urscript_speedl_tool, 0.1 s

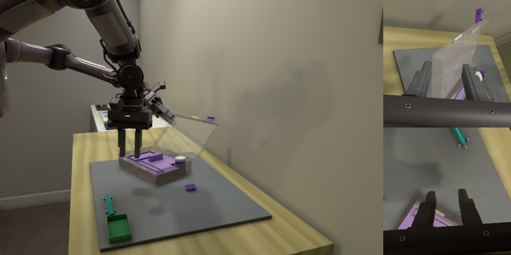R -167 257 801, -4 100 -4, -99 -4 12, 31. L -73 227 1135, 72 48 -50, -12 -62 -77, 42. Base. Camera 375, 0 22 97, 100 -1 0

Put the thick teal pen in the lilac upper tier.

speedl(in_tool([0.213, 0.070, 0.026, 0.11, -0.08, -0.97]), a=5) # right
rq_move(183) # right
speedl(in_tool([0.000, 0.000, 0.000, 0.00, 0.00, 0.00]), a=5) # left
rq_move(157) # left
set_base([0.000, 0.000, 0.00])
